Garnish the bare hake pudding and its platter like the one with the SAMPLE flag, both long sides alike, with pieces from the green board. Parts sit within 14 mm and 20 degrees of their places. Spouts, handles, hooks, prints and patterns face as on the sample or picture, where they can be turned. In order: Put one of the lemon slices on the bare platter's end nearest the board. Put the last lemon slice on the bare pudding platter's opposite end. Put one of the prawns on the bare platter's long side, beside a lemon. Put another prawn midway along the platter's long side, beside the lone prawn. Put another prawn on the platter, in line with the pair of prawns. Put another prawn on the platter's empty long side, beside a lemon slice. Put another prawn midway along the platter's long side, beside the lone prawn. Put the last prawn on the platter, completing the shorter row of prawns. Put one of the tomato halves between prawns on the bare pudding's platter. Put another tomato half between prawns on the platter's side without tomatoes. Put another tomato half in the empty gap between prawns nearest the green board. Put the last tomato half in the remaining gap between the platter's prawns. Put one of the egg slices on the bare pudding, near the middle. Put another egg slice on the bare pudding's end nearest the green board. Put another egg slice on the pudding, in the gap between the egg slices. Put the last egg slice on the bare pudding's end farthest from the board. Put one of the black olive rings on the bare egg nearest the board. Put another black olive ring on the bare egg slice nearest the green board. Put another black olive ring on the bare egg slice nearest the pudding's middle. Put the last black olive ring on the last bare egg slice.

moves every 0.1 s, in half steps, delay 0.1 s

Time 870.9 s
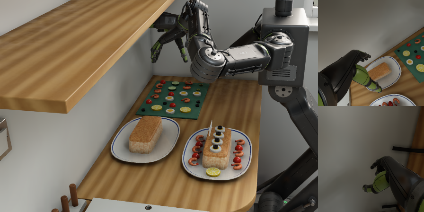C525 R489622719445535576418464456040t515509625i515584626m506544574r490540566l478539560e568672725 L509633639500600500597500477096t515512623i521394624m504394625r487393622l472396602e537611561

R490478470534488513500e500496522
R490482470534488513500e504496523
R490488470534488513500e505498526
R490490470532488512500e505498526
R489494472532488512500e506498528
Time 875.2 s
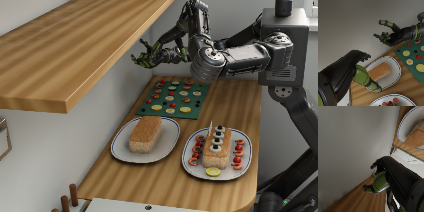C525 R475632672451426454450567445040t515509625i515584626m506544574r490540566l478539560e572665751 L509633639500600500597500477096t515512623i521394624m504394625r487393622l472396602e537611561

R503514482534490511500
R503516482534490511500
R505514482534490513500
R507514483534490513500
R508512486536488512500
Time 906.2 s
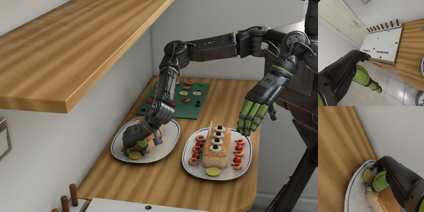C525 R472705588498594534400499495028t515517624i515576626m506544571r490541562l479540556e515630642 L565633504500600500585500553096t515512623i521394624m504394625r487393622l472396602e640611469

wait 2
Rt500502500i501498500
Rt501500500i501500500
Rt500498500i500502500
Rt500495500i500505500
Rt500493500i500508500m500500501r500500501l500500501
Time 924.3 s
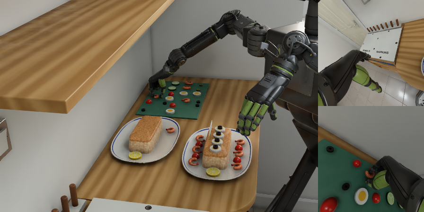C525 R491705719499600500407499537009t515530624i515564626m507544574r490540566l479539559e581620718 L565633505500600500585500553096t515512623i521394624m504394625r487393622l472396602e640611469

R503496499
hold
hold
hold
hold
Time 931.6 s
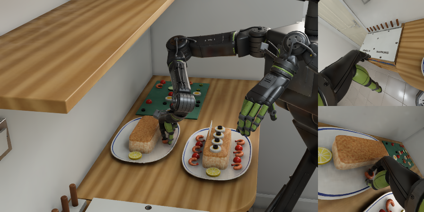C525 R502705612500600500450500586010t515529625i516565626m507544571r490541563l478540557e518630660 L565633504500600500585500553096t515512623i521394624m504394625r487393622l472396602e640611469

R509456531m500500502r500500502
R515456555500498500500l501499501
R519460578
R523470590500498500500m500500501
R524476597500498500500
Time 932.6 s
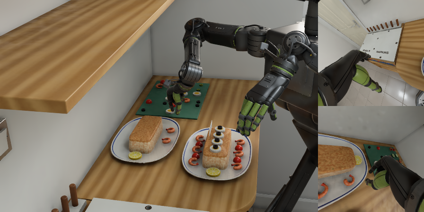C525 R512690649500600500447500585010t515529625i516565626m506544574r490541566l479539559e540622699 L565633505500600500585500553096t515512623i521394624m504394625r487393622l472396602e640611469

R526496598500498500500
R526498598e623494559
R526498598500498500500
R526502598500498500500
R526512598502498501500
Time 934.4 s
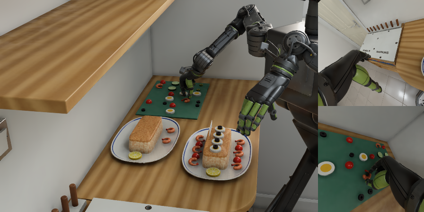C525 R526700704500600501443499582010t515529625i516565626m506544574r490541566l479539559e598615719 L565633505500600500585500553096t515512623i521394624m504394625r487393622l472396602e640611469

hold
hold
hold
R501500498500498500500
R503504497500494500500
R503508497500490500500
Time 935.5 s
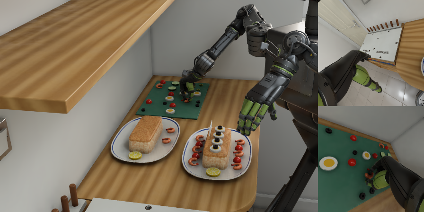C525 R526704703500600501438500578010t515529625i516565626m506544574r490541566l479539559e597615719 L565633505500600500585500553096t515512623i521394624m504394625r487393622l472396602e640611469

R501508498
R500510500
R500510500
R503508499
R503498499i499500500
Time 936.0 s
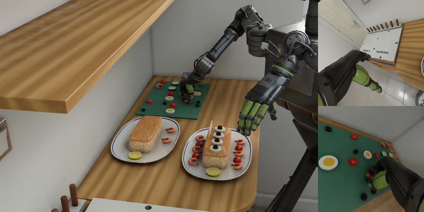C525 R526706703499600501438499578009t515529625i516564626m506544574r490541566l479539559e595616719 L565633505500600500585500553096t515512623i521394624m504394625r487393622l472396602e640611469

Ri499500499
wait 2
R501498498
hold
Rt500505500i500497501
R501500498
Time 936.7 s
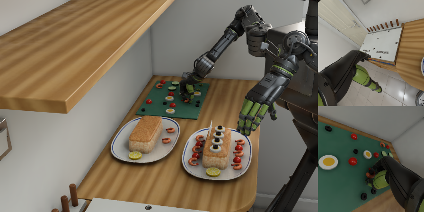C525 R526706703500600501438500578009t515529625i515564625m506544575r490541566l479539559e596616719 L565633505500600500585500553096t515512623i521394624m504394625r487393622l472396602e640611469

R501502498t500506500i501496500
Rt500505500i501493500
Rt500505500
Rt500502499i500498499
Rt501505498i501495498m500500498r500500498l500500499
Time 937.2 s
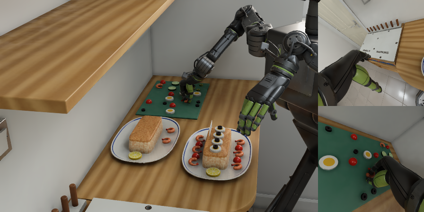C525 R526706703499600501438499578002t515535625i516560627m506544574r490541566l479539559e595616719 L565633505500600500585500553096t515512623i521394624m504394625r487393622l472396602e640611469

Rm500500497r500500497l500500498
Rt500507498i501493498l500500497
Rm500500497r500500497
R503496499
R503484497t501506499m500500497r500501498l501501499
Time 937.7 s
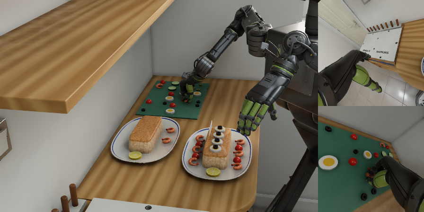C525 R526706703499600501438499578001t515536624i516560626m506544572r490540563l478540556e595616719 L565633505500600500585500553096t515512623i521394624m504394625r487393622l472396602e640611469

R499468491
R495452481500502500500
R489448457500506500500
R483452429500512500500
R475458409500514500500
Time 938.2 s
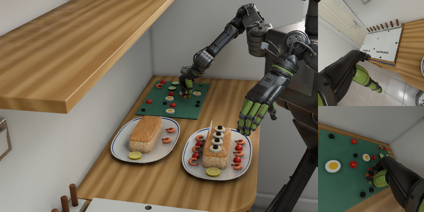C525 R525697698500600500439500580001t515536625i516559626m506544569r490541561l479540555e595614719 L565633505500600500585500553096t515512623i521394624m504394625r487393622l472396602e640611469

R474464402500514500500
R473470399500514500500
R474476400500514500500
R474480400500514500500
R474484400500514500500
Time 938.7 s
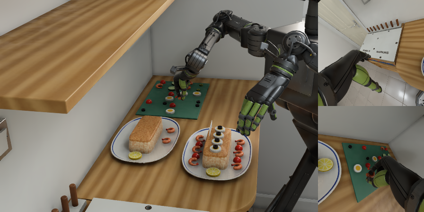C525 R518688673499600500450500587001t515536625i516559626m506544569r490541561l479540555e567620715 L565633505500600500585500553096t515512623i521394624m504394625r487393622l472396602e640611469

R473486397500514500500
R473490397500514500500
R475494398500512500500e400496403
R477496399500512500500e412492400
R475496398500514500500
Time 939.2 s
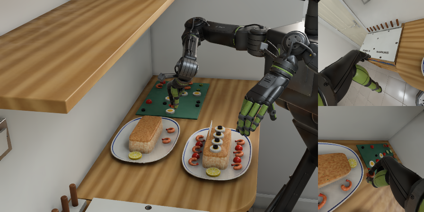C525 R510685646500600500462500593001t515536625i516559626m506544569r490541561l479540555e535621693 L564633505500600500585500553096t515512623i521394624m504394625r487393622l472396602e640611469

R475498398500514500500
R478498397497512501500e448486390 Le500500500
R477498399497512501500e458466383
R474498400499514502500e467462380
R474502400500514500500e478470380
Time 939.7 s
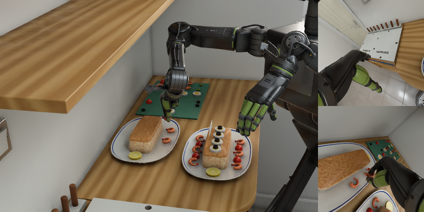C525 R502685618500600500474500597001t515536625i516559626m506544569r490541561l479540555e518617664 L564633505500600500585500553096t515512623i521394624m504394625r487393622l472396602e640611469

R476506407500512500500e488480386
R479508417499510502500e496498406
R485508434497508501500e500510429
R490506453498506499500e502510445
R493504474500504500500
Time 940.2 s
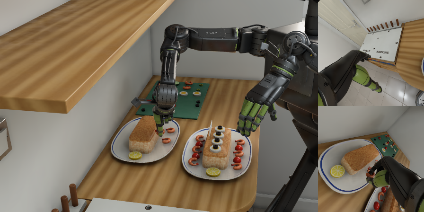C525 R496687594500600501485499599001t515536625i516559626m506544569r490541561l479540555e515613637 L565633504500600500585500553096t515512623i521394624m504394625r487393622l472396602e640611469

R497502490499502502500t502507498r500500499l500500499
hold
hold
hold
hold
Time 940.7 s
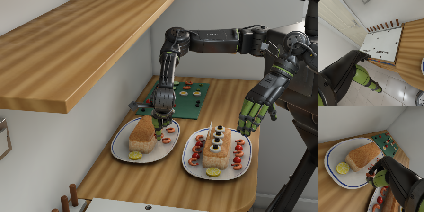C525 R495688590500600500487500599001t515536625i516560626m506544569r490541561l479541555e515614632 L565633504500600500585500553096t515512623i521394624m504394625r487393622l472396602e640611469

hold
R502496505
hold
hold
hold
R499522502
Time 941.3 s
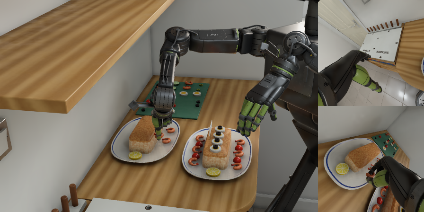C525 R495688591499600500487500599001t515536625i516560626m506544569r490541561l479541555e515614633 L565633504500600500585500553096t515512623i521394624m504394625r487393622l472396602e640611469

R497546501
R500562500
R502562501
R501546503
R501526503
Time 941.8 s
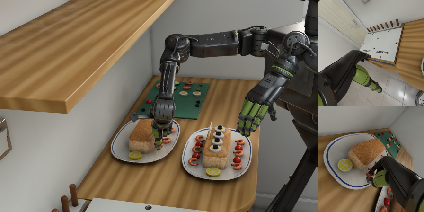C525 R494700591500600501487499599001t515536625i516560626m506544569r490541561l479541555e515621631 L565633504500600500585500553096t515512623i521394624m504394625r487393622l472396602e640611469

R502512501
R502506501
R502502501
R501500503
hold
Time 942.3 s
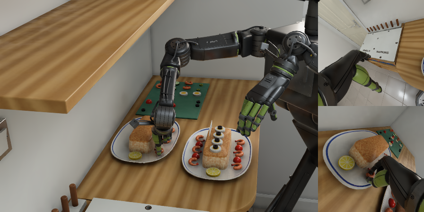C525 R494704590499600500487500599001t515536625i516560626m506544569r490541561l479541555e515624630 L565633504500600500585500553096t515512623i521394624m504394625r487393622l472396602e640611469

hold
Rt501505499i501495499
Rt500502500i500498500
Rt500499500i500501500
Rt500497500i499503500
Rt500495499i499505499
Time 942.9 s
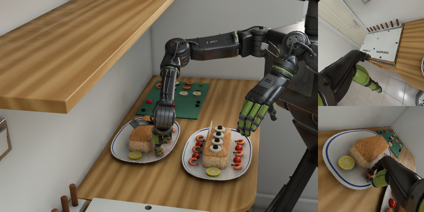C525 R494704591499600500487500599002t515535625i516560626m506544569r490541561l479541555e515624630 L565633504500600500585500553096t515512623i521394624m504394625r487393622l472396602e640611469

Rt500493499i499506499m500500502r500500502l500500502
Rt500496500i500503500r500499503l500498503
Rt500498500i500501500m500500502
R502496501i500499500m500500502r500499503l501499503
R502480501m500500502r500500502
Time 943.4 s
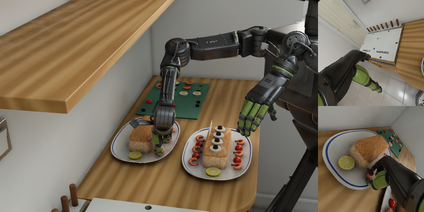C525 R494704591499600500487500599010t515530624i515566626m506544571r490540563l478539557e515624630 L565633504500600500585500553096t515512623i521394624m504394625r487393622l472396602e640611469

R501460503i500499500m500500502r500500502
R500438511500498500500m500500502l500500501e498462516 Le497500501
R500428523e497452529
R499442558m500500502
R500466588500498500500
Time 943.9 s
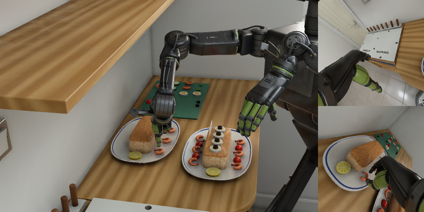C525 R494693593499600500486500599010t515529624i515565625m507544573r490540566l479539559e515616634 L565633504500600501585500553096t515512623i521394624m504394625r487393622l472396602e640611469

R499486607
R498492611500498500500
R500494611501498498500
R500494610501496498500e527492596
R499496609
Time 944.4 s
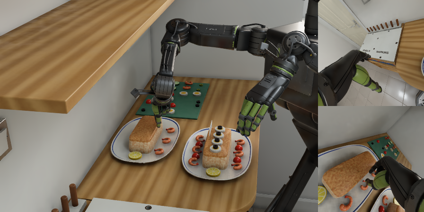C525 R494688620500600500484500599010t515529624i515565625m507544575r490540566l479539559e518613661 L565633505500600500585500553096t515512623i521394624m504394625r487393622l472396602e640611469

R499496609502498501500
R500496610502498501500
R500496610500498500500
R499496609500498500500
R499496607
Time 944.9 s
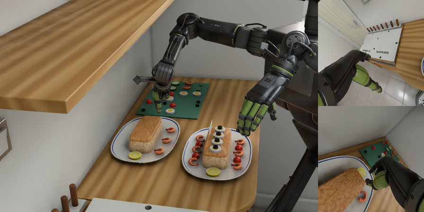C525 R494688649500600500482500598010t515529624i515565625m507544575r490540566l479539559e531614688 L565633505500600500585500553096t515512623i521394624m504394625r487393622l472396602e640611469

R501498608502498501500
R501498608502496501500
R499496607
R499496607502498501500
R501498608500498500500
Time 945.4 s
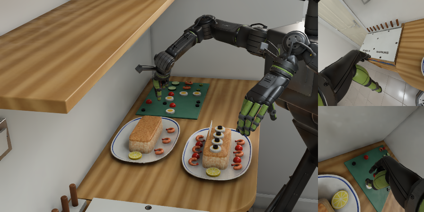C525 R493688679500600500479500598010t515529624i515565625m507544575r490540566l479539559e551622707 L564633505500600500585500553096t515512623i521394624m504394625r487393622l472396602e640611469

R501498608499496502500
R499496607
R499496607502498501500
R501496608502498501500e548516514
R501496608502498501500
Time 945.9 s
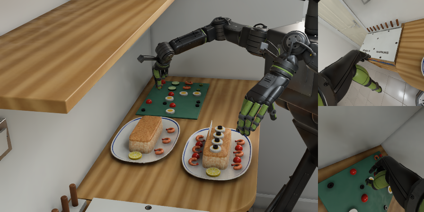C525 R493688709500600500477500597010t515529624i515565625m507544575r490540566l479539559e568627715 L565633505500600500585500553096t515512623i521394624m504394625r487393622l472396602e640611469

R499500607500498500500
R499504607502496501500
R500514605
R500526599e500508500
R500538584500498500500
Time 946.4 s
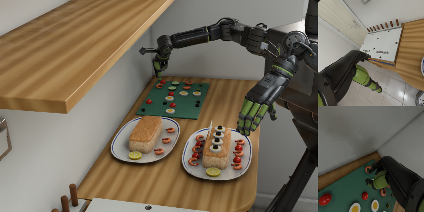C525 R493689738500600500474500597010t515529624i515565625m507544575r490540566l479539559e576628717 L565633505500600500585500553096t515512623i521394624m504394625r487393622l472396602e640611469

R498542566
R498534549501498503500
R499524530
R501510513
R501500503
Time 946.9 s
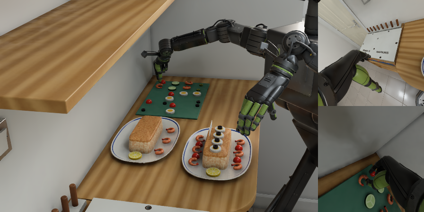C525 R493700755500600500473500596010t515529624i515565625m507544575r490540566l479539559e573629716 L565633505500600500585500553096t515512623i521394624m504394625r487393622l472396602e640611469

hold
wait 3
R501498496
R502498494
hold
hold
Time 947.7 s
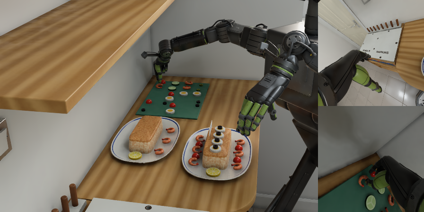C525 R493700755500600500473500596010t515529624i515565625m507544575r490540566l479539559e573629716 L565633505500600500585500553096t515512623i521394624m504394625r487393622l472396602e640611469

hold
R501500498
R500504496500504500500
R500506496500506500500
R500508496500506500500
R501508498
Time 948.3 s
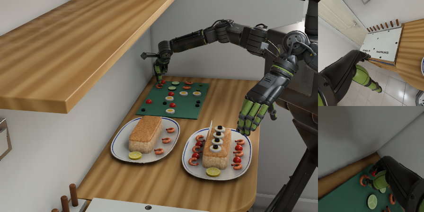C525 R493701755500600500475500597010t515529624i515565625m507544575r490540566l479539559e571629716 L565633505500600500585500553096t515512623i521394624m504394625r487393622l472396602e640611469

R501506498
R503508499
R503508499
R503508499
R501508498
